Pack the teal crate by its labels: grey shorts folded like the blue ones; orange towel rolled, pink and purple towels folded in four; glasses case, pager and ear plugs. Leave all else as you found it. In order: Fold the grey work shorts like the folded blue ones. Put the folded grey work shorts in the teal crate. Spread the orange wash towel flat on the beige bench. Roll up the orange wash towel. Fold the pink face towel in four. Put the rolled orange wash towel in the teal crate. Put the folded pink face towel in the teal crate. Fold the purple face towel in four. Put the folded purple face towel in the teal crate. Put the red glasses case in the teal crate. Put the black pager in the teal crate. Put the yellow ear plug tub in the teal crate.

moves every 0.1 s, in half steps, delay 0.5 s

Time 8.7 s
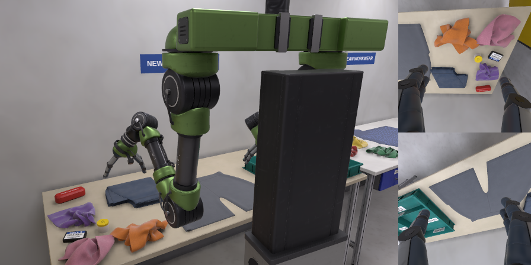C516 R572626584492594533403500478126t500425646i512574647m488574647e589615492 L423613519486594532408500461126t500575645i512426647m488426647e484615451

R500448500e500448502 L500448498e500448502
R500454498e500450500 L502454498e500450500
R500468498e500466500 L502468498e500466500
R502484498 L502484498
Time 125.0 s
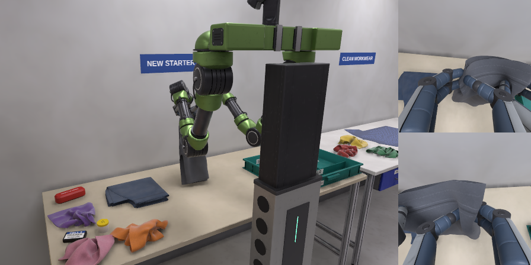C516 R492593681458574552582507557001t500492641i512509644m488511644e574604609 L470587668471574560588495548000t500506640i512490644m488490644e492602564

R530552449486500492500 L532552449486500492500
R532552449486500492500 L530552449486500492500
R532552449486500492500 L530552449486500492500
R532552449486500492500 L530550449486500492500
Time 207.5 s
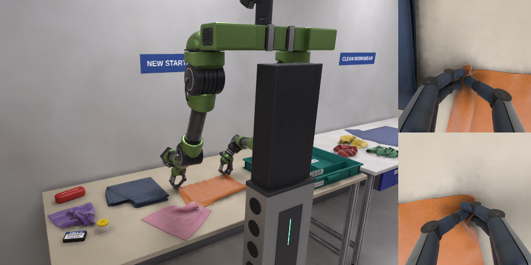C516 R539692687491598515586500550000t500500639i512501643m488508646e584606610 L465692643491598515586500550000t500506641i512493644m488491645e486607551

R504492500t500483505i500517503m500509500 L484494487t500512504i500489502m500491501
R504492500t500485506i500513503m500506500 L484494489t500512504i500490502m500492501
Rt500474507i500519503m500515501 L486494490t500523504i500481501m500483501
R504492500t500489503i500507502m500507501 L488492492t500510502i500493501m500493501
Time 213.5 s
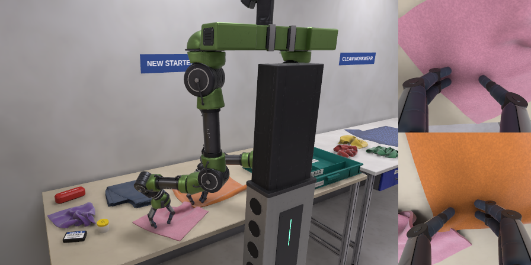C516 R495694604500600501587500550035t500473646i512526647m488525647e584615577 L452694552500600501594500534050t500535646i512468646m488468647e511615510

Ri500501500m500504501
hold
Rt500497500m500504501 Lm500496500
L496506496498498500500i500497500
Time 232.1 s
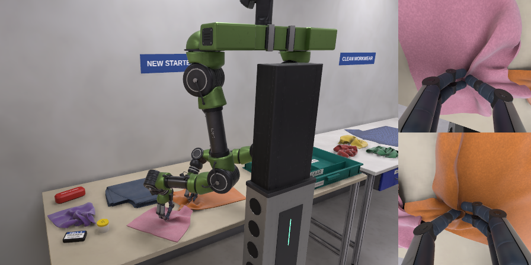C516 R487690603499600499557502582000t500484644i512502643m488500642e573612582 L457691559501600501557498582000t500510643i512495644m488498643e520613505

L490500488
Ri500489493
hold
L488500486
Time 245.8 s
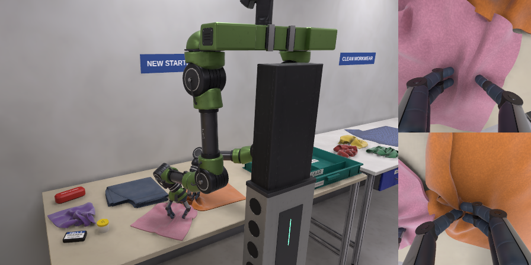C516 R490691606500600500557499582000t500488644i512501641m488502642e574612582 L471694568499600503599502483038t500528646i512473647m488473647e509615506

Lt500492497i500507498m500508498
Lt500483492i500514494m500515494
Lt500479488i500518492m500519492
Lt500478487i500519491m500520491
Lt500478487
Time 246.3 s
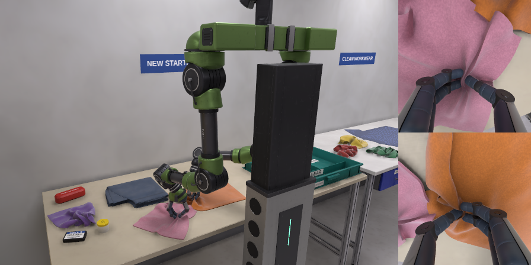C516 R490691606500600500557499582000t500488644i512501641m488502642e574612582 L471695568498600503599502483003t500509641i512489644m488489644e509615506

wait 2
R502498502500514502500 L512496500500498500500
R502496506500530502500 L524492501500494500500
R504496508500542500500 L532490501502492500500
R504496508500546500500 L536488503502492500500
R504496508500548500500 L536486503502492498500
R502496510500550502500 L536488503500492498500
R502496510500550502500 L536488503500492498500
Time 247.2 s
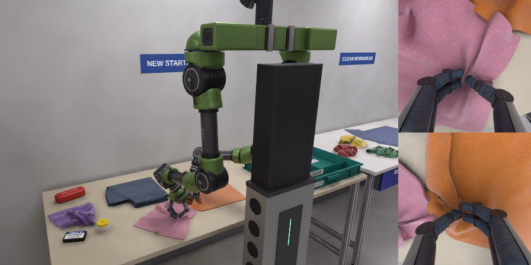C516 R490691607500600500560500580000t500488644i512501641m488502642e574612582 L472695568498600503599502484001t500508641i512490643m488490644e509615506

R504496510500548500500 L536488501500492500500
R502496508502548500500 L536488501500492500500
R504496508502548500500 L536486501502492500500
R504496508502548502500 L534486503502492498500
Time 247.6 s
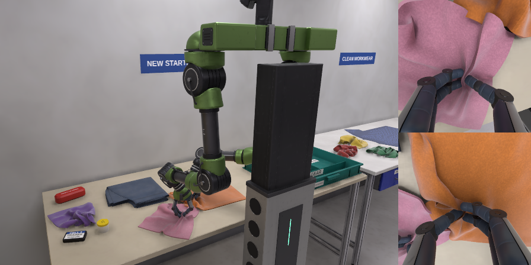C516 R490690608500600500580500559000t500488644i512501641m488502642e578613580 L478692569499600503599502489001t500508641i512490643m488490644e511614502

R502496510500546502500 L534488501502492498500
R502496506500534502500m500485492 L526492501
hold
L506498500500498500500
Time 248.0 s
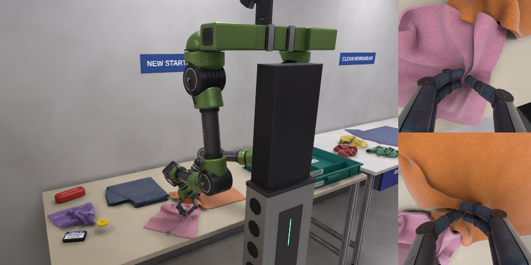C516 R490690610501600500593499535000t500488644i512501641m488502642e582614578 L483691569498600503600502493001t500508641i512490643m488490644e512613498

hold
hold
hold
R502498508 L502498496
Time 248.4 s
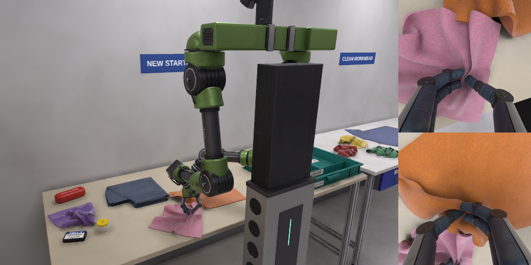C516 R490689611500600500599500516000t500489644i512501640m488502642e584614577 L487689569499600504600501497001t500508641i512490643m488490644e513613496

R503498516
R503498522 L502500494
R503500524 L502500494
R503500524 L502500494
R503500524 L500498494
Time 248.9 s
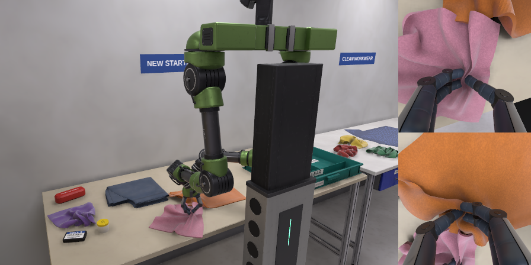C516 R491689612500600500599500515000t500489644i512501640m488502642e584614577 L487689569499600503600501497001t500508641i512490643m488490644e513613495

R503498526 L500498492i500519491
R503498528 L502500490
R503498530 L502500488m500519491
R503498532 Lt500477487
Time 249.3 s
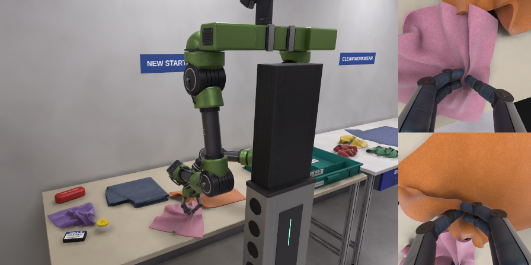C516 R491689615500600500599500515000t500489644i512501640m488503642e583614578 L487689569499600503600501497001t500508641i512490644m488490644e513613495

R501496534504502500500 L502500486
R501496534504502500500 L505500484
R501496530 Li500520490
L505502480
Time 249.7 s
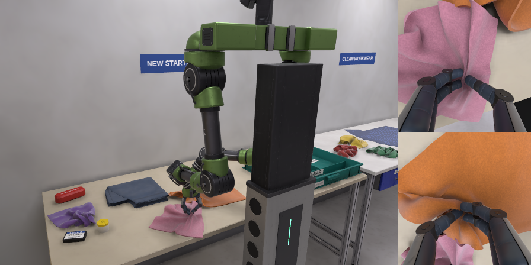C516 R491689619500600499599500515000t500489644i512501640m488502642e581614579 L487689569499600504600501497001t500509641i512490644m488491644e513613495

Lt500477486m500520490
hold
hold
R499496526 L507502476
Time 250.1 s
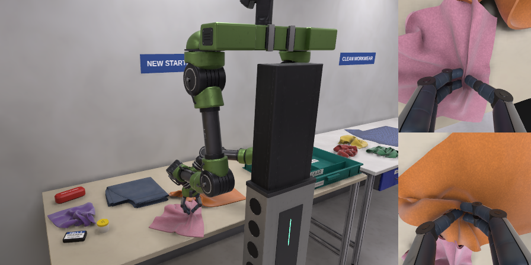C516 R492690621500600498599500515000t500488644i512501641m488502642e580614581 L487689569498600505600502497001t500508641i512490644m488491644e513613495

R499496534
R501496540 L507502474
R501494544 L505502472
R500494546 L505502468
R498494548 Li500521490
R499494544
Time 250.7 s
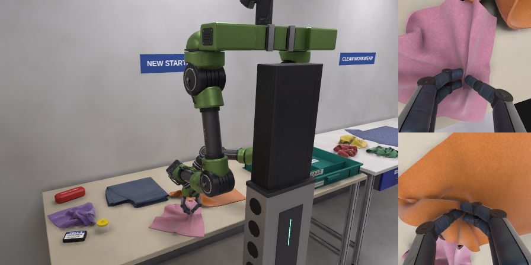C516 R492690622500600498599500515000t500488644i512501641m488502642e580614581 L487689569498600505600502497001t500508641i512490644m488491644e513613495

L507504466
R499494534
hold
L507504466492500500500
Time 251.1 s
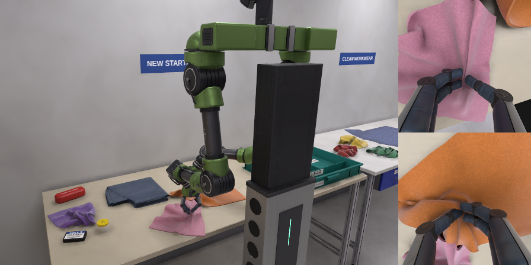C516 R492690624501600497599500516000t500488644i512501641m488502642e579613582 L487689570498600506600502497001t500508641i512489644m488490644e513613495

hold
R499494536
R499494544 L507504464
R500494552 L507504462
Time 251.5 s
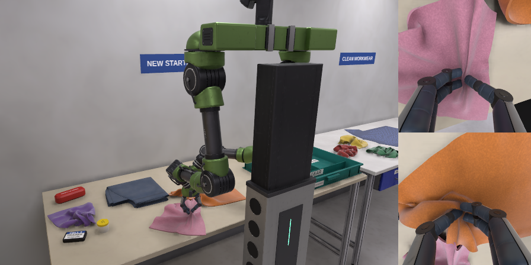C516 R492690625501600496599500516000t500488644i512500641m488502642e578613583 L487689570498600506600502497002t500508641i512489645m488490645e514613495

R500492558 L507504460i500523488
R501496538 L503500478t500484491m500516492
Lt500487493i500514493
Lt500513509i500494505m500493505
Lt500511509i500495505m500496505
Lt500509507i500498503
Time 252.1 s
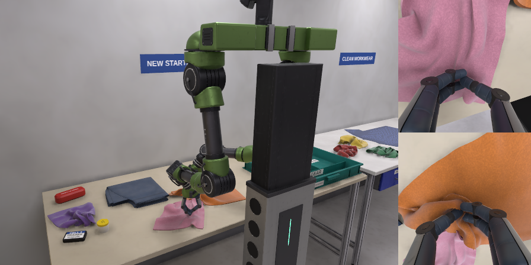C516 R492689631500600499599500515000t500488644i512501641m488502642e578613584 L487689566499600503600501497000t500498636i512497642m488498641e514612494

Lt500503503i500502501m500502501
Lt500495498i500505498m500505498
R502498498500498500500 L500498500t500488494i500509496m500510495
R502502496500490500500 L494490504502492500500t500493496i500505497m500505497
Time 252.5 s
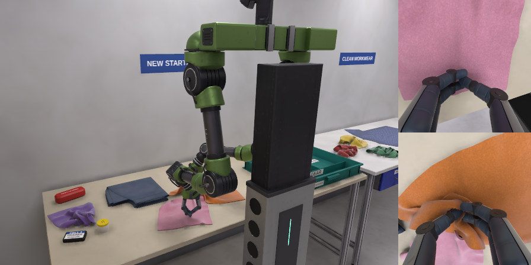C516 R492689634500600500599500514000t500488644i512501641m488502642e576612586 L487689564499600503600502497000t500503642i512494645m488494645e515612493

R504504494500478500500 L486484508502484500500t500502500i500498500m500498500
R506508492500470500500 L480478511502478500500t500511502i500489501m500489501
R506508490500466500500 L477476515502476500500t500508502i500492501m500492501
R506510490500466500500 L475474515502476500500t500512501i500488501m500488501
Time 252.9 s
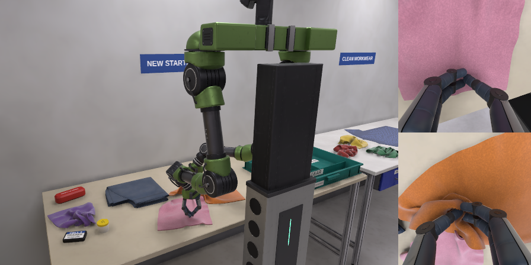C516 R492689634500600500599500515000t500488644i512501641m488502642e576612586 L487689564499600503600502497000t500504644i512496645m488496645e515612493

R506508490500466500500t500529482m500486492 L475474515502476500500t500505501i500495501m500495501
R506504494500474500500t500522488i500493498m500492496 L467476519502474500500t500510500i500490500m500490500
R508500496500482500500t500506497i500506503m500505501 L459476523504472500500t500504500i500496500m500495500
R508498500500490500500t500489501i500520505m500519504 L453478526504470500500t500510500i500490500m500490500
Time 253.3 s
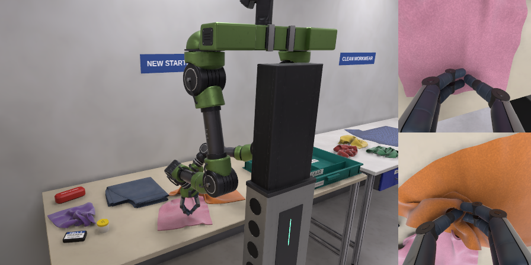C516 R493690633500600501596500528000t500488644i512501641m488502642e575612587 L484686566498600504600501507005t500511645i512490646m488490646e516612494

R508496502500492500500t500493502i500516506m500515505 L449478526504470500500t500504500i500496500m500496500
R508496502498494500500t500483502i500522503m500521503 L449478526502468500500t500509500i500490500m500491500
R506492502500494500500t500494501i500508501m500508501 L449478526502470500500t500504500i500496500m500496500
R508478502502494502500t500489500i500511500m500511500 L447482530502474500500t500509500i500491500m500491500
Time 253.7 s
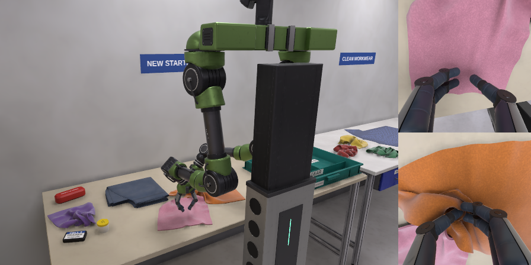C516 R493691632500600501590500543000t500488644i512503641m488503642e574611588 L479683569498600505598501521023t500521645i512481646m488481646e516613496

R508462502506494504500t500497500i500503500m500503500 L445486532504478500500t500504500i500496500m500496500
R510452502506494504500t500489500i500510500m500510500 L445490536504482502500t500509500i500491500m500491500
R512446502508494504500t500491500i500509500m500509500 L447490534504484502500t500503500i500496500m500496500
R520436509510496504500 L457494531t500506500i500494500m500494500
